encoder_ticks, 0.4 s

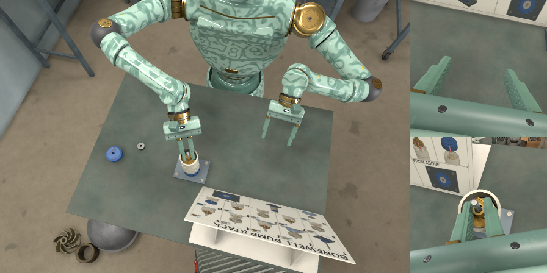R joints 124 29 -107 102 -130 59 45, 652 -51 970, 65 31 -70, 43 -90 0, 16. L joints 67 56 -48 143 79 -114 -79, 509 219 929, 71 -6 -70, -8 -100 1, 78. Torso joints 197. Base. Camera 926 101 1821, -38 -12 -92, -24 97 -3
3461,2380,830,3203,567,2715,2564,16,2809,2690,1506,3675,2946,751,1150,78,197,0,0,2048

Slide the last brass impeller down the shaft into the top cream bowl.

3456,2379,830,3203,562,2713,2566,7,2809,2691,1506,3674,2946,752,1149,78,197,0,0,2048
